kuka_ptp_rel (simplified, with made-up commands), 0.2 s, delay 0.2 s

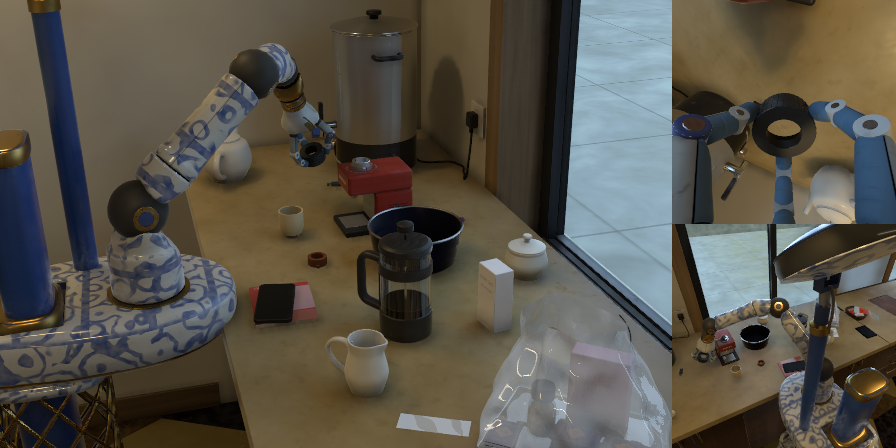R joints -13 48 58 83 -57 53 -81, 487 461 154, 30 29 -91, -93 32 -20, 54, tips 0 -35 146, 31 18 146, -30 17 146. Torso joints 580. Base. Camera 75 -1604 877, 20 89 -40, 97 -23 -4

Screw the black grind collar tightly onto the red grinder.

PTP_REL {A1 0.41, A2 2.62, A3 1.52, A4 -10.26, A5 3.92, A6 13.19, A7 -14.69}
GRIP(39.1)
